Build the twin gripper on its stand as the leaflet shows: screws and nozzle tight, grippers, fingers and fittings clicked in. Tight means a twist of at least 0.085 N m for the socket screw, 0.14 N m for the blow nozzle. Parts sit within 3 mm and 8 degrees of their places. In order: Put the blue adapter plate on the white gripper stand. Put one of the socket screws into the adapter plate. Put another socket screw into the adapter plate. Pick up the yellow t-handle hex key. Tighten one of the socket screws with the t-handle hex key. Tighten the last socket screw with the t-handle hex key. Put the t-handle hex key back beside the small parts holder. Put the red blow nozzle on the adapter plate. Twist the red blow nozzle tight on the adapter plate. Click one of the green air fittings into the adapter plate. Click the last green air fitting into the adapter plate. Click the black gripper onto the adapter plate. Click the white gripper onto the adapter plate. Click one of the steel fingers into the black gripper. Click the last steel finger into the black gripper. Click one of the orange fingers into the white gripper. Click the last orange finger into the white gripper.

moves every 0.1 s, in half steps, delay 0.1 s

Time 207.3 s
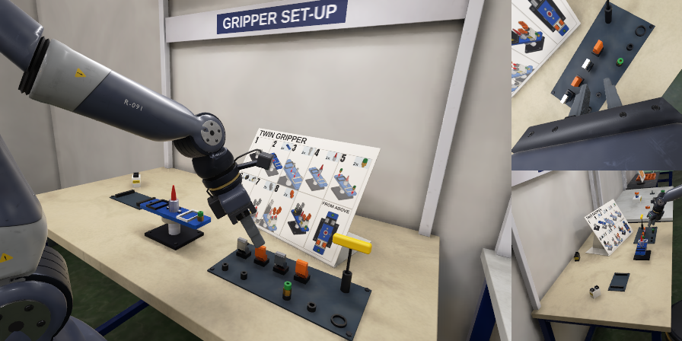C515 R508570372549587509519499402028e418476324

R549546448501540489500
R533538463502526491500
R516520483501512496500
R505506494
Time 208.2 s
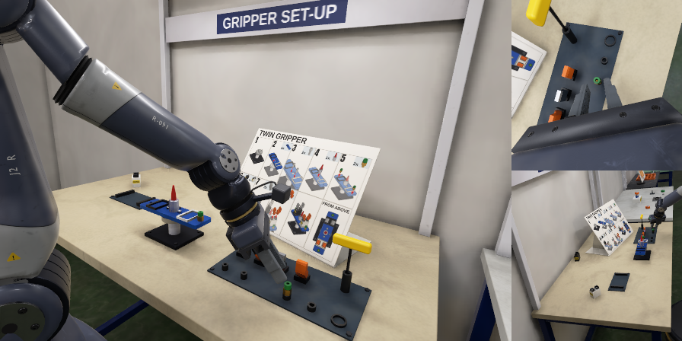C515 R517579362555584497493500400028e428476331

R522532498498502501500
R514526498
R508516500499500498500
hold
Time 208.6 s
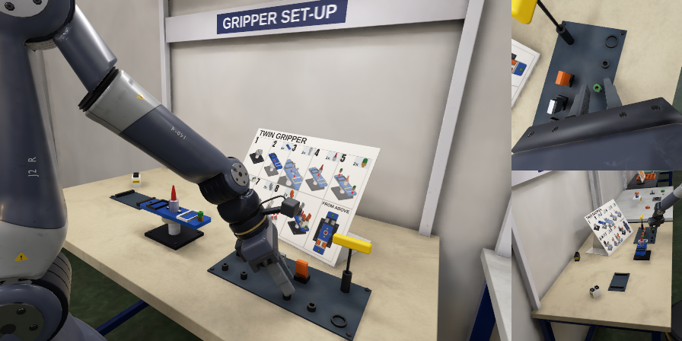C515 R521586362554584495492499400028e436477335

hold
R500498500500500500472
hold
hold
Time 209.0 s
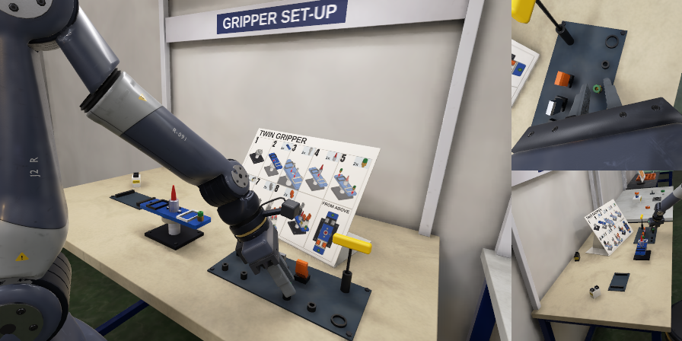C515 R522586362555583495493499400023e436477336

hold
hold
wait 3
R494480500501498502500
R482460501501494502500
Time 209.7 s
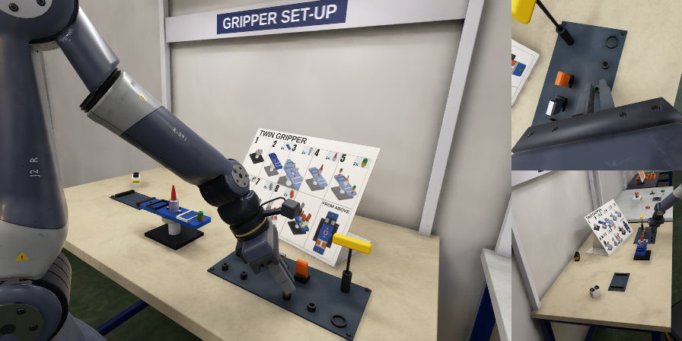C515 R522586362555583495493499400013e436477336

R449456504497484505500
R417466510496474509500
R395470512496464514500
R384468515496456516500
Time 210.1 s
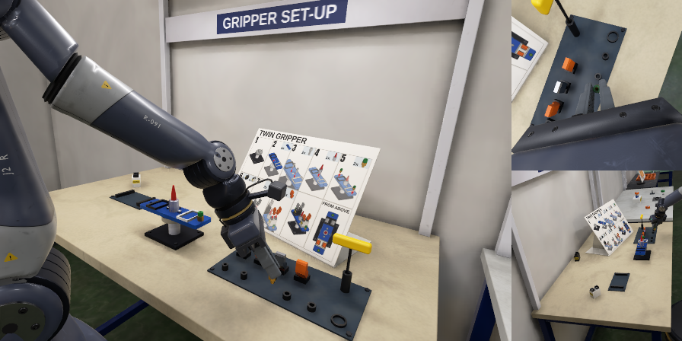C515 R512578363552585500503498400013e423476328

R380470525496454514500
R384472538498454513500
R389476555500452513500
R399478569501452510500
